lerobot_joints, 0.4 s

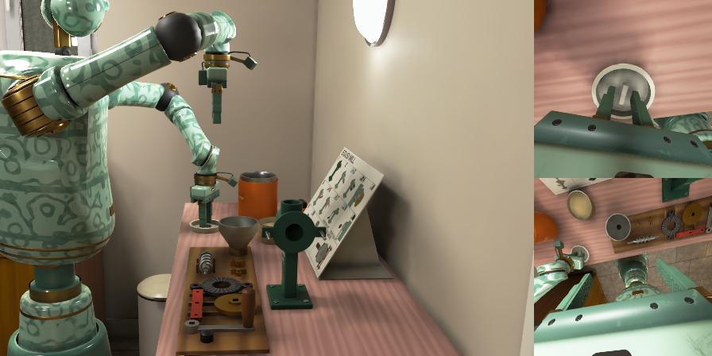R joints 122 8 -93 87 -100 113 -138, 411 18 377, 0 0 -100, 0 -100 0, 110. L joints 90 54 -122 112 91 -69 59, 384 274 22, 0 0 -100, -41 -91 0, 28. Torso joints 388. Base. Camera 382 -1408 530, 11 97 -21, 99 -11 2
{"right_j1.pos": 122.1, "right_j2.pos": 8.4, "right_j3.pos": -93.1, "right_j4.pos": 87.2, "right_j5.pos": -100.0, "right_j6.pos": 112.8, "right_j7.pos": -138.3, "right_grip.pos": 100, "left_j1.pos": 90.4, "left_j2.pos": 53.7, "left_j3.pos": -121.9, "left_j4.pos": 112.0, "left_j5.pos": 91.2, "left_j6.pos": -68.8, "left_j7.pos": 58.9, "left_grip.pos": 26, "t1.pos": 388.4, "forward.pos": 0.0, "left.pos": 0.0, "turn_left.pos": 0.0}

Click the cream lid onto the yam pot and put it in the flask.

{"right_j1.pos": 122.0, "right_j2.pos": 8.4, "right_j3.pos": -93.1, "right_j4.pos": 87.2, "right_j5.pos": -100.0, "right_j6.pos": 112.8, "right_j7.pos": -138.3, "right_grip.pos": 100, "left_j1.pos": 90.1, "left_j2.pos": 53.5, "left_j3.pos": -121.9, "left_j4.pos": 111.7, "left_j5.pos": 91.0, "left_j6.pos": -68.5, "left_j7.pos": 58.8, "left_grip.pos": 0, "t1.pos": 388.5, "forward.pos": 0.0, "left.pos": -0.1, "turn_left.pos": 0.0}
